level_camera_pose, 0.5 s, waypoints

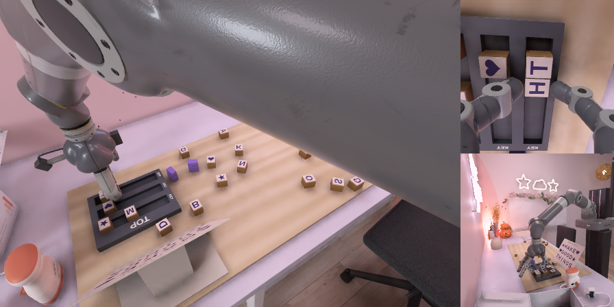R -325 459 408, -2 100 4, -53 -4 85, 30, tips 0 -28 176, 30 108 169, 0 25 178, -30 108 170. Base. Camera 510, -3 66 75, 100 5 0
R419615352498600504447496585030t500500500i500500500m500500500r500500500 B500500500

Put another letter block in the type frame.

R423609355498600504447496585032t500499500i500516489m500502500r500516488
